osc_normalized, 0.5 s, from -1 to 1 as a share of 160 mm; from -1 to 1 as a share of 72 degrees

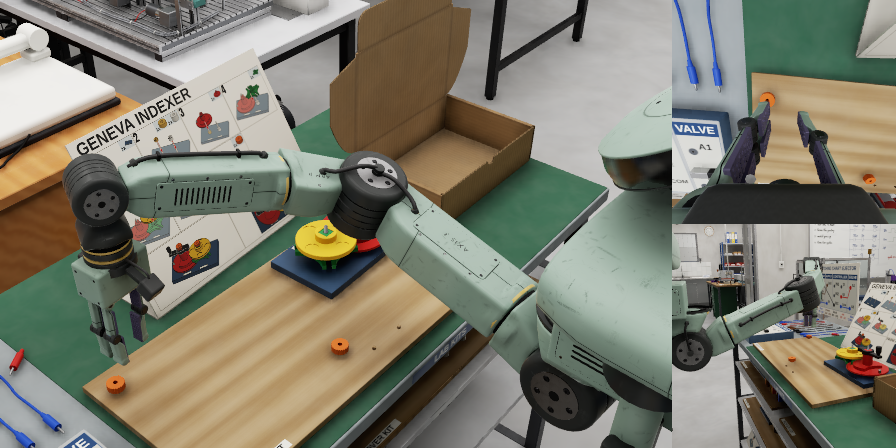R 721 341 95, -1 -1 -100, 14 -99 1, 35. Base. Camera -90 769 926, 56 -58 -59, -72 -69 0

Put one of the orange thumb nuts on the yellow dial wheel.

[0.002, 0.155, -0.191, 0.000, 0.001, 0.025, 0.41, 0.000, 0.000, 0.000]
